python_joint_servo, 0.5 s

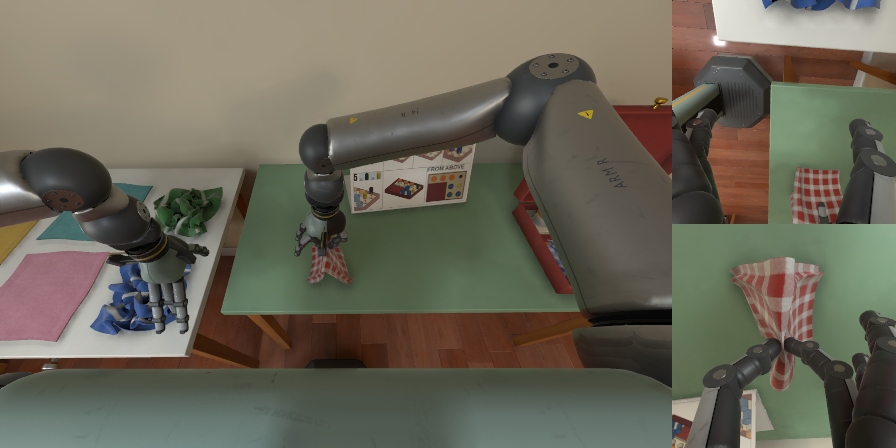R joints 100 7 -108 101 -71 5 93, 454 25 117, 1 1 -100, -1 100 1, 0, tips 0 -11 145, 23 77 145, 0 7 147, -23 78 145. L joints 117 73 -121 141 -81 1 -24, 338 324 152, -1 0 -100, 100 0 -1, 126, tips 0 76 144, 23 -103 129, 0 -74 146, -23 -103 129. Torso joints 773. Base. Head 0 54. Camera 128 2 669, 58 0 -81, 0 -100 0
right.servo_j([1.738, 0.118, -1.893, 1.760, -1.237, 0.092, 1.619])
right.gripper.move(0.000)
right.move_thumb(0.000, -0.011, 0.145)
right.move_index(0.023, 0.077, 0.145)
right.move_middle(0.000, 0.007, 0.147)
right.move_ring(-0.023, 0.078, 0.145)
left.servo_j([2.039, 1.269, -2.120, 2.455, -1.410, 0.009, -0.426])
left.gripper.move(0.126)
left.move_thumb(0.000, 0.076, 0.144)
left.move_index(0.023, -0.103, 0.129)
left.move_middle(0.000, -0.074, 0.146)
left.move_ring(-0.023, -0.103, 0.129)
torso.move(0.773)
base.move(0.000, 0.000, 0.000)
head.move(-0.001, 0.948)

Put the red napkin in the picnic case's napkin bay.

right.servo_j([1.845, 0.116, -1.907, 1.796, -1.211, 0.185, 1.665])
right.move_thumb(0.000, -0.003, 0.142)
right.move_index(0.023, 0.078, 0.145)
right.move_middle(0.000, -0.006, 0.141)
left.servo_j([2.036, 1.268, -2.121, 2.453, -1.407, 0.005, -0.427])
left.move_middle(0.000, -0.074, 0.147)
left.move_ring(-0.023, -0.102, 0.129)
torso.move(0.774)
